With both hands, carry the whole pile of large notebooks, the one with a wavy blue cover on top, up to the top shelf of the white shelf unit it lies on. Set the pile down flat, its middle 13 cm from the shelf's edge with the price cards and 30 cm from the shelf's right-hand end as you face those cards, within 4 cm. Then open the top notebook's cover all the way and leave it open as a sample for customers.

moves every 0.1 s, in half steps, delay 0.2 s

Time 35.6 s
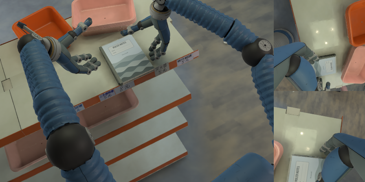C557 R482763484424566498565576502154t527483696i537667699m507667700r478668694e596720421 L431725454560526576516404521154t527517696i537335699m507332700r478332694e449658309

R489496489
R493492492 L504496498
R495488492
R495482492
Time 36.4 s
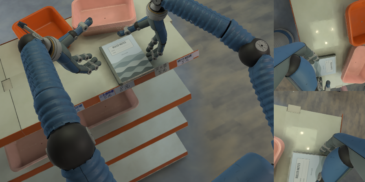C557 R478761482425566498566575502154t527483696i537667699m507667700r478670693e593719420 L431725454560526576516404521154t527517696i537335699m507332700r478332694e449658310

R512450501488500527500r500499500
R516442503484500533500
R514434501484500537500
R504428496482500537500
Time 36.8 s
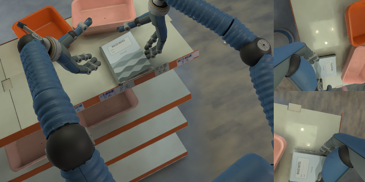C557 R478755482420560496560580499154t527483696i537667699m507667700r478668693e595718421 L431725454560526576516403521154t527517696i537335699m507332700r478332694e449658310

R495426492484500535500
R477428483486498531500
R463432476488498525500
R444436464493500518500
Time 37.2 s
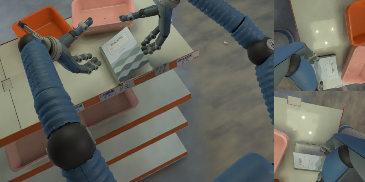C557 R478743482410542491542590490154t527483696i537667699m507667700r478668693e602720422 L432725454560526575516404521154t527517696i537335699m507332700r478332694e449658310

R431438454495500512500
R418440441
R410444432
R408454430e404476472
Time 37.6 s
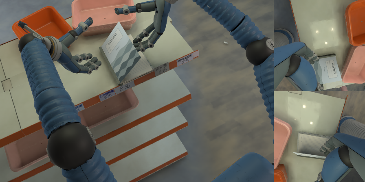C557 R471732478405530488532594485154t527483696i537667699m507667700r478668693e599719421 L432725454560526576516404521154t527517696i537335699m507332700r478332694e449658310

R408464430
R418478437
R431484446
R460490459 L498500496500502500500
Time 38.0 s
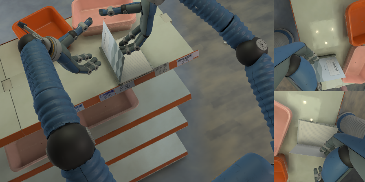C557 R456724468405530488531594484154t527483696i537667699m507667700r478668693e588714418 L431725454560526576516404521154t527517696i537335699m507332700r478332694e449658310

R492494471 L492504494
R525496482 L485514487
R553498489t496500500 L475524484
R581500493 L459536475
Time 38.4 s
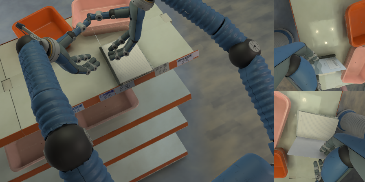C557 R446723461405529489531594484154t530483697i537667699m507667700r478668693e583713416 L430725453560526575516403520154t527519696i537335699m507332700r478332694e448658309

R603504494t499500500 L448546471
R617506491 L442560466
R625508488 L444570468
R631508486 L450578471
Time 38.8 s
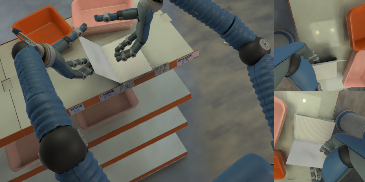C557 R456723459405529490530594485154t526483696i537667699m507667700r478668693e595716420 L424731451561526575516403520154t526518696i537335699m507332700r478332694e444660308

R631510486 L459584475
R633510486 L469584480
R631510486e588530502 L479578485
R633510486e588534498 L483568487
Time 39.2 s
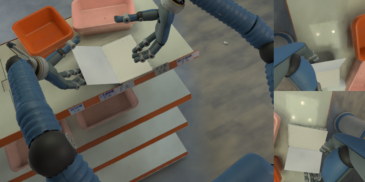C557 R476725458405528490529594485154t526483696i537667699m507667700r478668693e616721423 L415743446561526575516403520154t526518696i537335699m507332700r478332694e436663307

R629508486 L487558489
R611508487 L489540489
R587506487 L489526489
R553504491 L491512491
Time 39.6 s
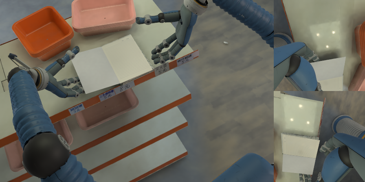C557 R497727456405528490529594485154t526483696i537667699m507667700r478668693e634726422 L412756444561525575516403520154t526518696i537335699m507332700r478332694e432667308

hold
L496500496
hold
hold
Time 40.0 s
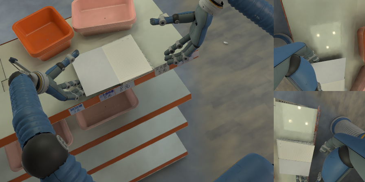C557 R508728455405528489530594485154t526483696i537667699m507667700r478668693e644728421 L410759443561526575516403520154t526518696i537335699m507332700r478332694e430668308

hold
hold
R504496494
R504496494 L502494494
